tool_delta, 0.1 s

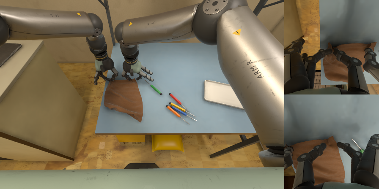R -48 545 491, 1 99 13, 100 -2 3, 28, tips 0 -24 145, 23 101 131, 0 22 147, -23 103 129. L -180 545 484, 6 100 -5, 100 -6 3, 0, tips 0 11 143, 23 -77 145, 0 -6 143, -23 -78 145. Base. Camera 577, 0 82 57, 100 0 0

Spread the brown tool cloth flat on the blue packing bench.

R501492503500501486493t500504499i500502498m500493499r500499500 L500499499496500500500t500478488i500500500m500528482r500500500 B500500500
